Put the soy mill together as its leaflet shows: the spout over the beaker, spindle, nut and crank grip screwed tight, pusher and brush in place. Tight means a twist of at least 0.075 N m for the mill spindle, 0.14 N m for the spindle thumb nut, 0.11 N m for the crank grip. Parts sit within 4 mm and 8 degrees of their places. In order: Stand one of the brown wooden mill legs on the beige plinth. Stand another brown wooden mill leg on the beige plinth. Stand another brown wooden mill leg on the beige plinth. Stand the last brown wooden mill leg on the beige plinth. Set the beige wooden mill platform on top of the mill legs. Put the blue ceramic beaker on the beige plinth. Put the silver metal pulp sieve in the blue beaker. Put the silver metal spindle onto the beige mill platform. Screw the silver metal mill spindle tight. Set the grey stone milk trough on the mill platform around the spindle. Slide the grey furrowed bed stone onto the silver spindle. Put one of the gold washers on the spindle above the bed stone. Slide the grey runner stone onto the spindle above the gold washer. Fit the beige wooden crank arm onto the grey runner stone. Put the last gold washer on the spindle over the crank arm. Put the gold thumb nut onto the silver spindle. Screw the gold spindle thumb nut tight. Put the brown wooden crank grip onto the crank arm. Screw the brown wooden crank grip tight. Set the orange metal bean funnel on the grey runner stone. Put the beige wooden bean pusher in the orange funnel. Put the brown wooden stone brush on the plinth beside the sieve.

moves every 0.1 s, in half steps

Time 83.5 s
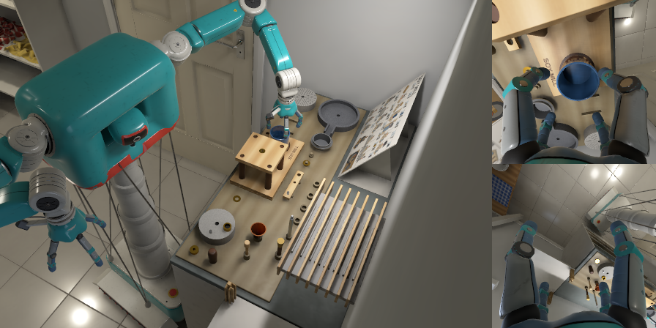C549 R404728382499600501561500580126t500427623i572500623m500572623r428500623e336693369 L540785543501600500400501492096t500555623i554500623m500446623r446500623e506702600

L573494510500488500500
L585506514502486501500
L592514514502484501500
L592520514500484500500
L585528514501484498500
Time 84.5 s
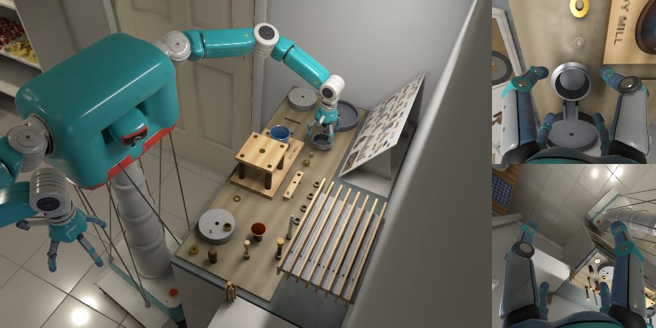C549 R404729382499600501561500580126t500427623i572500623m500572623r428500623e336693369 L578800548499600499405499470098t500556623i555500623m500445623r444500623e517721579

L503522502
hold
hold
hold
L498514499
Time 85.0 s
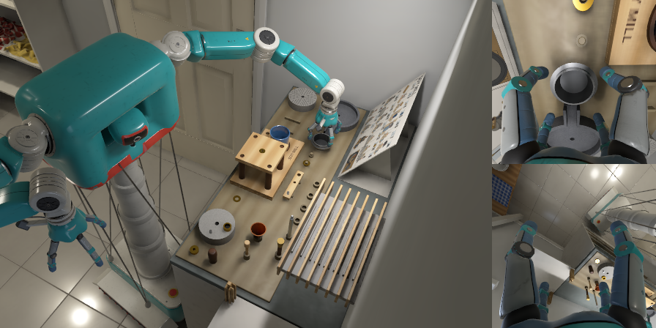C549 R404729382499600501561500580126t500427623i572500623m500572623r428500623e336693369 L578803548500600500405500469098t500556623i555500623m500445623r444500623e518723577

L497530498498500499500t500493500i496500500m500504500r504500500
L497534498t500492500i495500500m500505500
L498528499r504500500
L499516502t500498500i495500500m500505500r505500500
Li495500500m500505500
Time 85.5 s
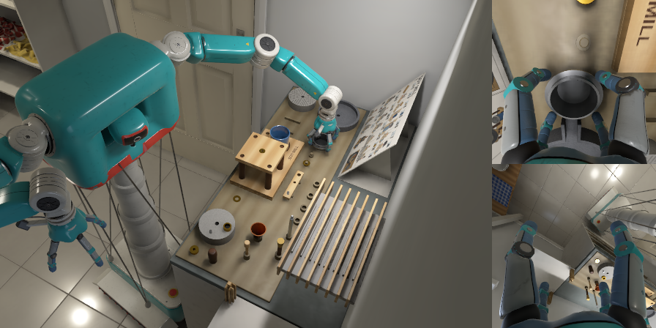C549 R404729382499600501561500580126t500427623i572500623m500572623r428500623e336693369 L578811548500600499405500469086t500548623i551500623m500449623r449500623e517728575

Li495500500m500505500r505500500
Lt500499500i495500500m500505500r505500500
Lt500498500i495500500m500505500r505500500
Lt500497500i500500499m500501500r500500499
Lt500501500i499500500m500501500r501500500
Lt500495499i490500499m500509499r510500499
Lt500489499i481500498m500518497r518500498
Lt500485498i477500496m500523496r523500496
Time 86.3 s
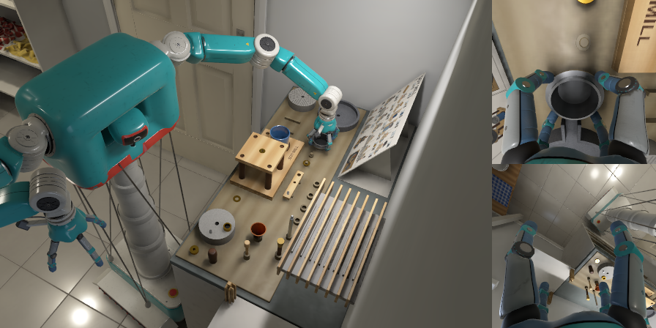C549 R404729382499600501561500580126t500427623i572500623m500572623r428500623e336693369 L578811548500600499405500469079t500547623i545500623m500455623r454500623e517728575

hold
hold
L498478499
L497458501
L493438500
L484426499e498448532
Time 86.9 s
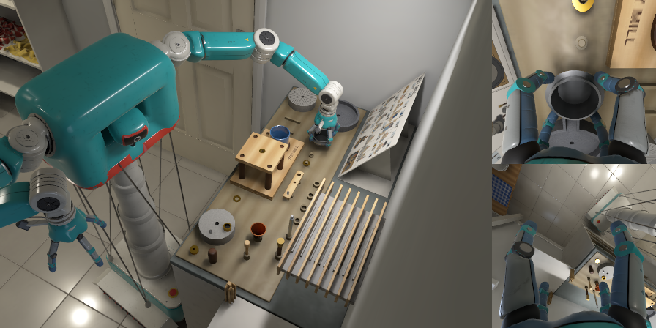C549 R404729382499600501561500580126t500427623i572500623m500572623r428500623e336693369 L577803548500600500405500469078t500547623i545500623m500456623r454500623e517722578

L473426497e492444538
L463434497e489452538
L453444495
L441452494
L429460491
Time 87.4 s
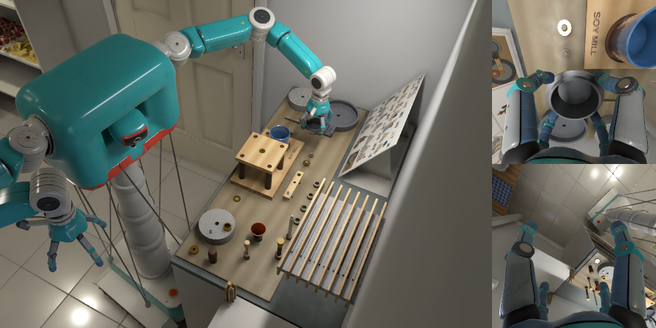C549 R404729382499600501561500580126t500427623i572500623m500572623r428500623e336694369 L566786546501600500405501470078t500547623i545500623m500456623r454500623e513709590

L420468490
L411476489
L405484487
L411494489
L427504490
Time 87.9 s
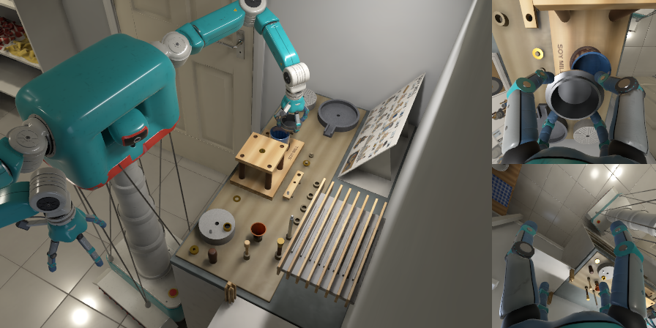C549 R404729382499600501561500580126t500427623i572500623m500572623r428500623e336694369 L543781543501600500405501470078t500547623i545500623m500456623r454500623e506700599

L451516494
L473524497
L488516499
hold
hold
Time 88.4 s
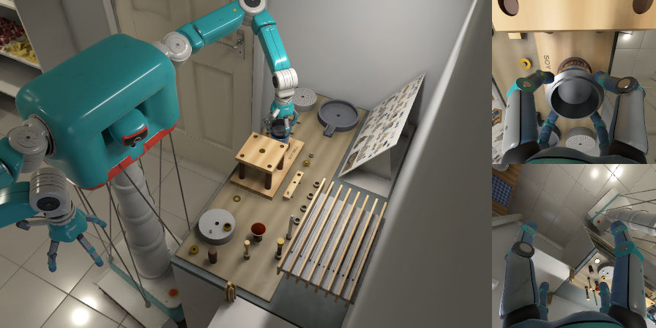C549 R404729382499600501561500580126t500427623i572500623m500572623r428500623e336694369 L535785542501600500405500470078t500547623i545500623m500456623r454500623e506701600

hold
L500500500
L500502500
L500504500
L501504503499500502500
L501506503
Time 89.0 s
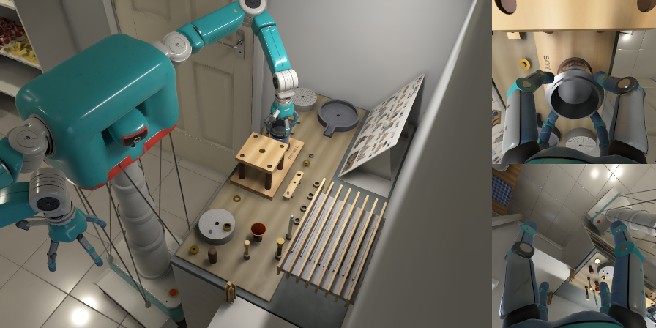C549 R404729382499600501561500580126t500427623i572500623m500572623r428500623e336694369 L536787542500600500405500470078t500547623i545500623m500456623r454500623e506702600

L499506502
L500508500
L500508500
L499508502
L497508501
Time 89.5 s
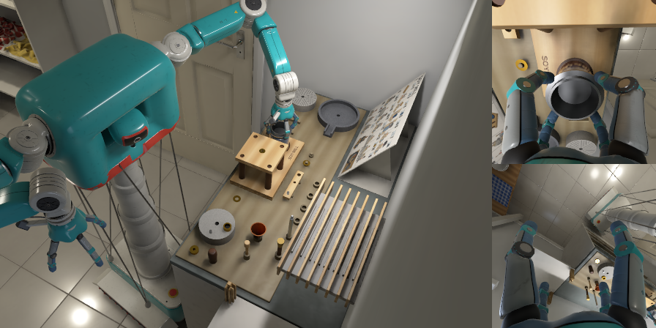C549 R404729382499600501561500580126t500427623i572500623m500572623r428500623e336694369 L536790542500600499405500470078t500547623i545500623m500456623r454500623e506703599

L498508499
L500508500
L499508502
L499508502
L499506502
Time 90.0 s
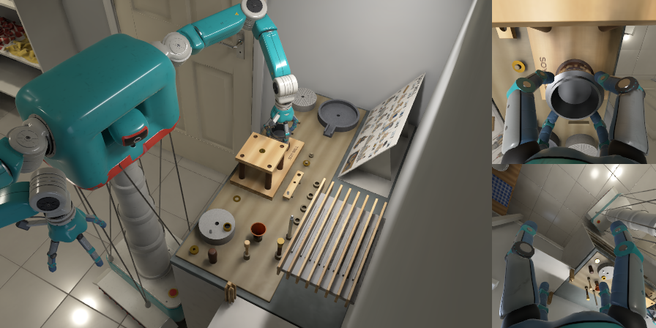C549 R404729382499600501561500580126t500427623i572500623m500572623r428500623e336694369 L536793542500600499405499470078t500547623i545500623m500456623r454500623e507705599

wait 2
Lt500489499i483501498m500516498r516501498
Lt500496500i494500500m500505500r506500500
Lt500501500i501500500m500499500r499500500
Lt500502500i502500500m500498500r498500500
Lt500503500i503500500m500497500r497500500
Lt500504500i504500500m500496500r496500500
Lt500508500i508500500m500491500r492500500
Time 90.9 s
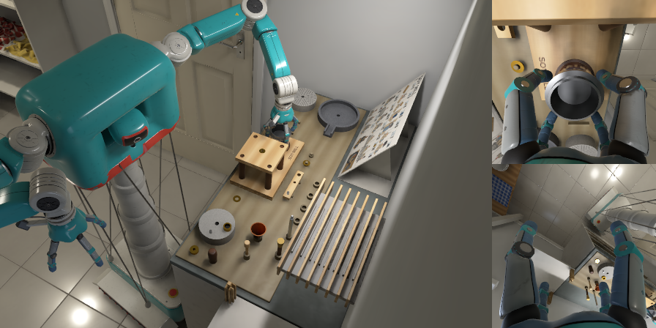C549 R404729382499600501561500580126t500427623i572500623m500572623r428500623e336694369 L536793542500600499405500470087t500551623i550500623m500451623r450500623e507705599

Lt500506500
Lt500503500
Lr498500500
hold
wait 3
L500494500
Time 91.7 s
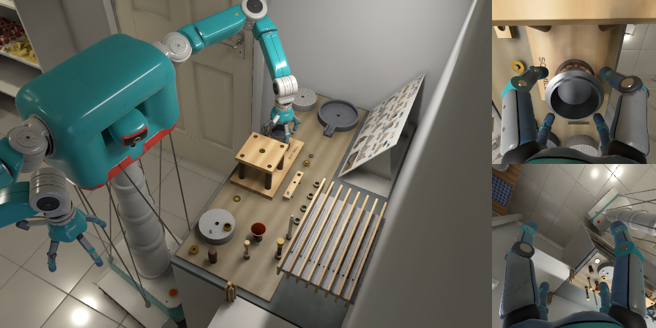C549 R404729382499600501561500580126t500427623i572500623m500572623r428500623e336694369 L536793542500600499405499470098t500555623i556500623m500444623r444500623e507705599

L500478500
L498458499
L497442491500494500500
L497432476500488500500t500495500i496500500m500505500r505500500
L498436453500484500500t500487500i488500500m500512500r512500500
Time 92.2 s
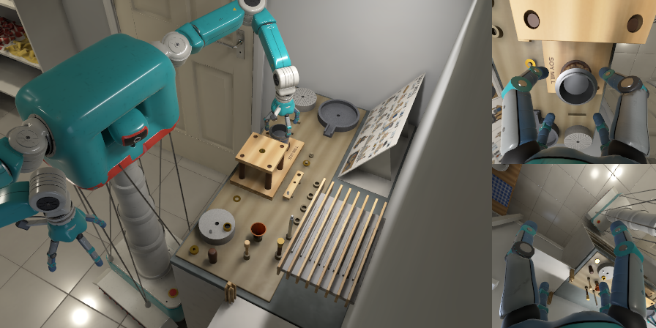C549 R404728382499600501561500580126t500427623i572500623m500572623r428500623e336694369 L536780538500600499407500464093t500553623i554500623m500446623r446500623e506701600

L498448431500482500500i488500500m500512500r512500500e526502465
L497462411498478499500i488500500m500512500r512500500e538508444
L497472401497472501500i488500500m500512500r512500500e541518436
L494482397497470501500t500498500i488500500m500512500r512500500e541524424
L494488397497468498500t500493500i488500500m500512500r512500500
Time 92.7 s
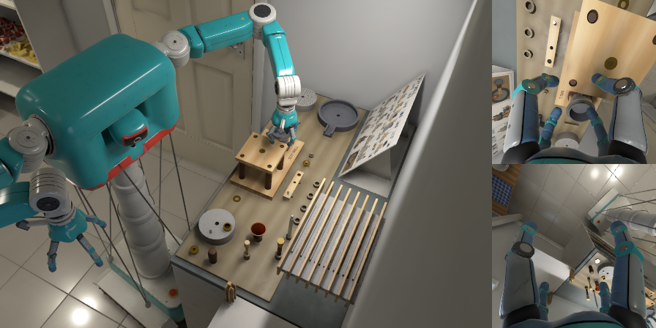C549 R404729382499600501561500580126t500427623i572500623m500572623r428500623e336694369 L535772512500600498418499442064t500542623i536500623m500464623r464500623e516704584

L495492396497466498500t500489500i488500500m500512500r512500500
L494494395497464498500t500488500i488500500m500512500r512500500
L494494395497464498500t500488500i489500500m500510500r511500500
L494494397497466498500t500488500i495500500m500505500r505500500
L494494397498466496500t500496500i498500499m500502499r502500499
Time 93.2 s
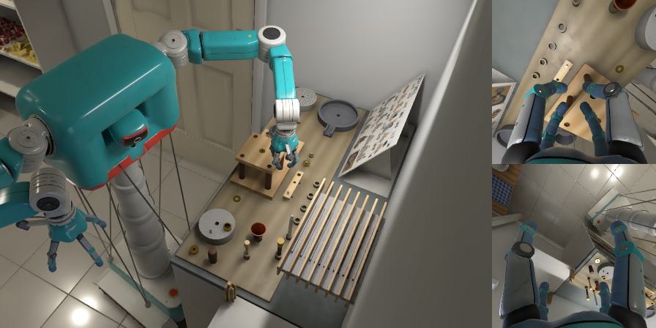C549 R404729382499600501561500580126t500427623i572500623m500572623r428500623e336694369 L534771483503600496442498418033t500524623i522500623m500478623r478500623e523710559

L494494397499466497500t500491497i485500494m500515494r514500494
L494494395497468498500t500497500i498500500m500502500r502500500
L493494396498470496500t500491497i489500496m500510496r511500496
L495494400498472496500t500500502i505500503m500495503r495500503
L495498407497476498500t500501501
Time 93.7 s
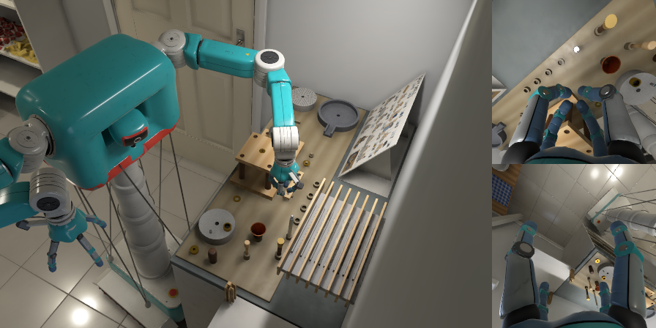C549 R404729382499600501561500580126t500427623i572500623m500572623r428500623e336694369 L533770454506600496468498405020t500518622i515500622m500484621r484500621e520712530

L496510430498482499500
L499522456499488497500i503500501m500497501r497500501
L511528473499492497500
L524528482498492499500
L533518484
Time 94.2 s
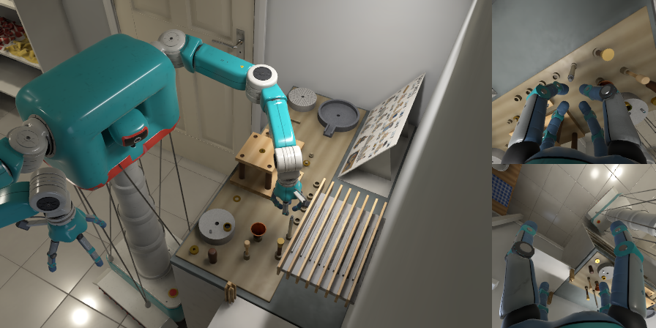C549 R404729382499600501561500580126t500427623i572500623m500572623r428500623e336694369 L536777444507600497479498402027t500520623i520500623m500480623r480500623e514716516

L534508482
L522500488
hold
hold
hold
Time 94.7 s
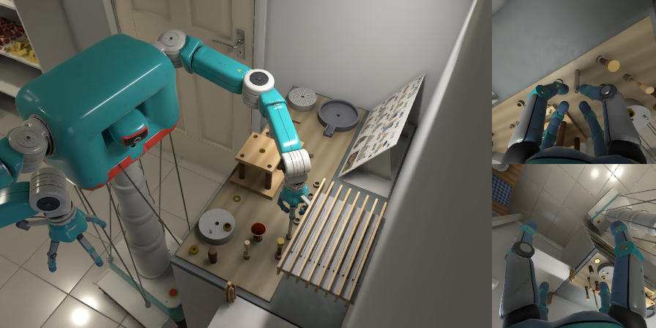C549 R404729382499600501561500580126t500427623i572500623m500572623r428500623e336694369 L540778442507600496479498402027t500520623i520500623m500480623r480500623e511717511

L496512502
L492528502498500499500
L492540502
L496542502t500496500i495500500m500505500r504500500
L496538502t500495500i494500500r505500500
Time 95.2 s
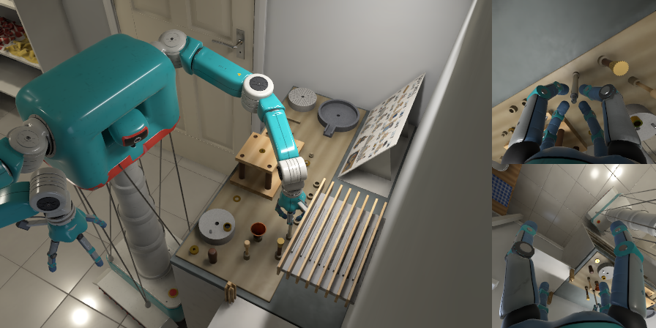C549 R404729382499600501561500580126t500427623i572500623m500572623r428500623e336694369 L539788442508600496479497402024t500518623i518500624m500481623r481500623e511721511

L497528501t500495500m500505500r505500500
L499514502t500495500i494500500m500506500r506500500
Lt500495500i494500500m500506500r506500500
L499498502t500495500i494500500m500506500r506500500
Lt500495500i493500499m500506499r506500499
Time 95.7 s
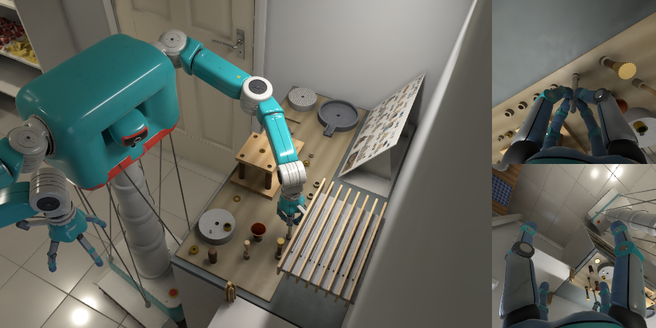C549 R404729382499600501561500580126t500427623i572500623m500572623r428500623e336694369 L539791442508600495479497402010t500511624i511500624m500488624r488500624e510724511

Lt500496498i493500496m500507497r506500497
Lt500488493i481500488m500518489r518500489
Lt500481487i472500478m500528479r528500479
Lt500479485i469500476m500530476r530500476
L499492502
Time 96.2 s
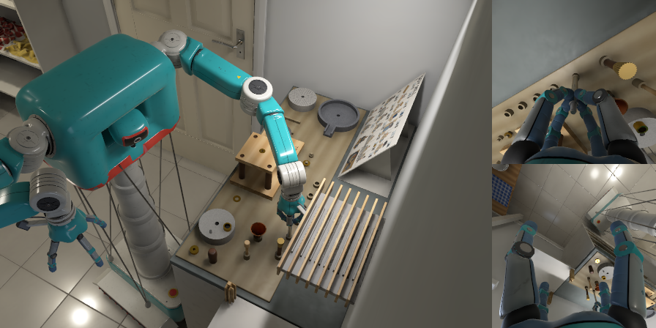C549 R404729382499600501561500580126t500427623i572500623m500572623r428500623e336694369 L539791442508600496479497402006t500510623i509500623m500490623r490500623e510724511

L499478502i470500477
L496462502r529500478
L482452509
L467446516
L463438519
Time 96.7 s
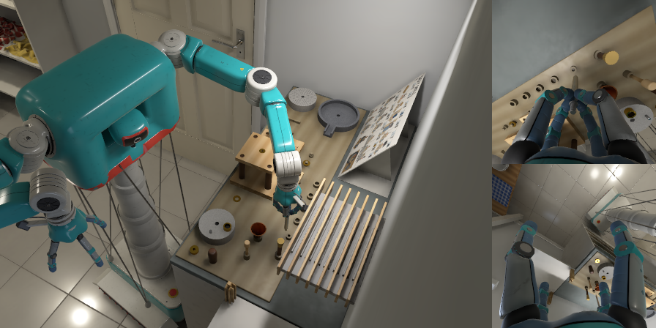C549 R404729382499600501561500580126t500427623i572500623m500572623r428500623e336694369 L534780444508600495478497402006t500509622i509500623m500490623r490500623e514718515

L468432519
L480428515500498500500
L490430515500496500500
L490438537502480501500
L485446562502462501500
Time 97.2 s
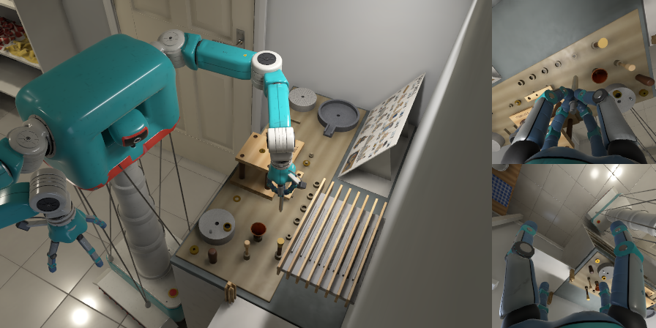C549 R404729382499600501561500580126t500427623i572500623m500572623r428500623e336694369 L530763451509600497489498401006t500509622i509500623m500490623r490500623e518709523

L481456581500442500500
L477464591500426500500
L476472593500418500500
L479476592500416500500
L479478592501414503500
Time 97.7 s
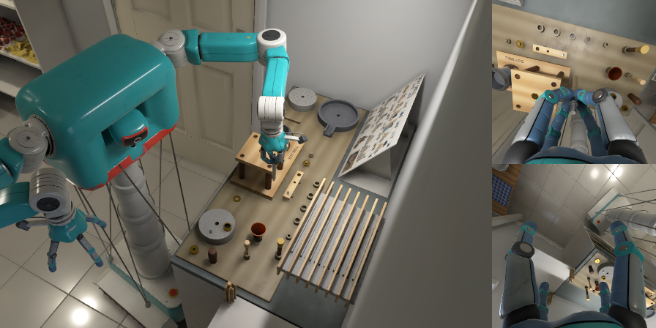C549 R404729382499600501561500580126t500427623i572500623m500572623r428500623e336694369 L524754476509600503558497418006t500509622i509500623m500490623r490500623e522703545

L478478594501414503500
L477478595502416501500
L476480597502422501500
L479490592502440501500
L481500581500458500500
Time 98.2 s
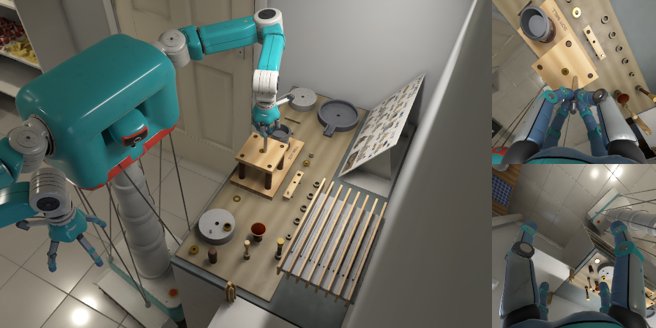C549 R404729382499600501561500580126t500427623i572500623m500572623r428500623e336694369 L519751502505600508596497473006t500509622i509500623m500490623r490500623e520698567

L486514556500478500500
L493522529
L497516512
hold
hold
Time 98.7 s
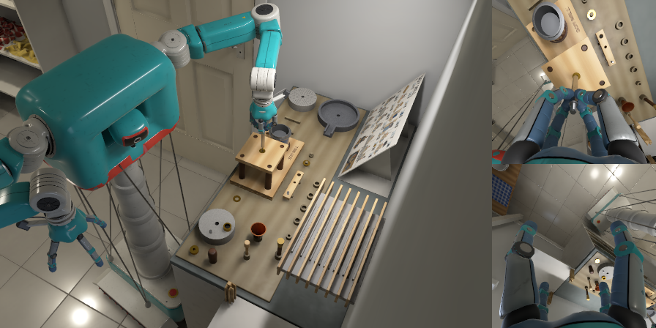C549 R404729382499600501561500580126t500427623i572500623m500572623r428500623e336694369 L517755508504600509598497479006t500509622i509500623m500490623r490500623e518699575

hold
L498498499499500502500
L498502499
L500504500499500502500
L500504500496500502500
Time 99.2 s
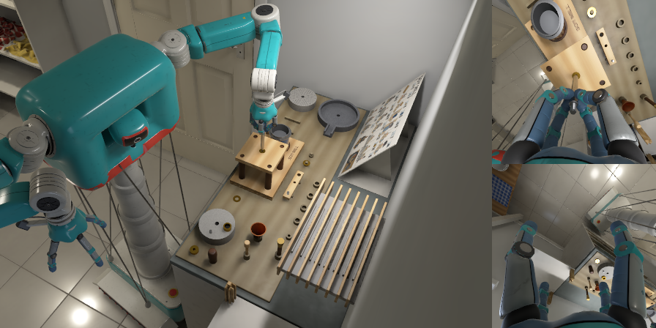C549 R404729382499600501561500580126t500427623i572500623m500572623r428500623e336694369 L517756508503600508598499479006t500509622i509500623m500490623r490500623e518699575

L498504499
L497504501
L497506501
L499508502e500498500
L499496502
